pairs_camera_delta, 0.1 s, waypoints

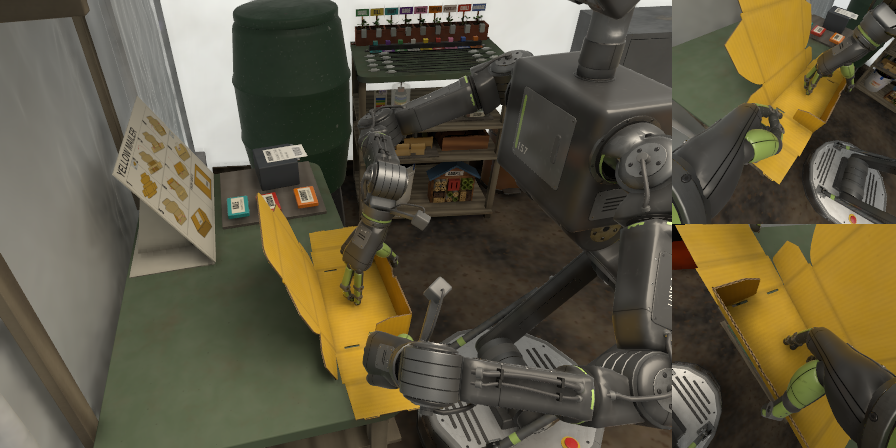R 81 116 1000, 27 65 71, -74 61 -27, 96, tips 15 -8 123, 24 106 124, 6 106 126, -10 40 66, -21 39 60. L 117 207 775, 48 30 83, 85 9 -52, 0, tips 26 -83 88, 22 -110 122, 5 -37 69, -9 -34 63, -20 -35 59. Base. Camera 1504, -3 -81 -59

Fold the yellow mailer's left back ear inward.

R: position x=+1 y=+6 z=+6 rotation rx=+0.8 ry=+0.8 rz=-1.6 thumb thumb_x=+0 thumb_y=+0 thumb_z=+0 index index_x=+0 index_y=+1 index_z=+0 middle middle_x=+3 middle_y=+16 middle_z=-4 ring ring_x=+0 ring_y=+0 ring_z=+1 little little_x=+0 little_y=+0 little_z=+0 | L: position x=-43 y=+39 z=-16 rotation rx=-1.9 ry=-3.5 rz=-5.3 thumb thumb_x=+0 thumb_y=+0 thumb_z=-1 index index_x=+0 index_y=+1 index_z=+0 middle middle_x=+0 middle_y=+0 middle_z=+1 ring ring_x=+0 ring_y=+0 ring_z=+0 little little_x=+0 little_y=+0 little_z=+0 | base forward=+0 left=+0 turn_left=+0.0
